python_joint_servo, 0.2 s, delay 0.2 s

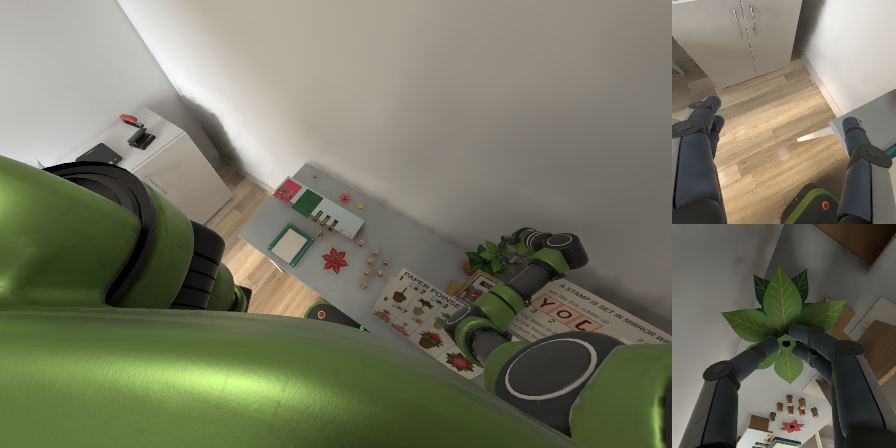R joints 38 14 87 31 -77 127, 514 -495 216, -3 -1 -100, -97 -25 3, 12, tips 0 -14 145, 12 14 146, -12 16 146. L joints 102 7 94 60 -112 33, 162 689 270, 53 46 -71, 68 -73 3, 126, tips 0 75 145, 12 -74 147, -12 -74 147. Torso joints 829. Base. Camera 91 18 1013, 41 12 -90, 29 -96 0
right.servo_j([0.666, 0.243, 1.512, 0.533, -1.339, 2.209])
right.gripper.move(0.012)
right.move_thumb(0.000, -0.014, 0.145)
right.move_index(0.012, 0.014, 0.146)
right.move_middle(-0.012, 0.016, 0.146)
left.servo_j([1.775, 0.116, 1.633, 1.047, -1.950, 0.577])
left.gripper.move(0.126)
left.move_thumb(0.000, 0.075, 0.145)
left.move_index(0.012, -0.074, 0.147)
left.move_middle(-0.012, -0.074, 0.147)
torso.move(0.829)
base.move(0.000, 0.000, 0.000)

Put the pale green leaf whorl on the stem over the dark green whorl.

right.servo_j([0.666, 0.241, 1.474, 0.538, -1.304, 2.187])
right.gripper.move(0.000)
right.move_thumb(0.000, -0.008, 0.142)
right.move_index(0.012, 0.010, 0.145)
right.move_middle(-0.012, 0.009, 0.144)
